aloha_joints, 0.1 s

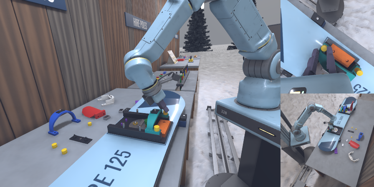R joints -7 43 -12 98 -19 82 -36, 504 -16 109, -49 -4 -87, -11 99 2, 23. Torso joints 568. Base. Camera 715 425 325, -25 -92 -30, -96 28 -7
[-0.124, 0.757, -0.209, 1.706, -0.332, 1.428, -0.631, 0.32, 0.568, 0.000, 0.000, 0.000]

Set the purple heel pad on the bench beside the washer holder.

[-0.125, 0.755, -0.209, 1.695, -0.340, 1.444, -0.636, 0.32, 0.568, 0.000, 0.000, 0.000]
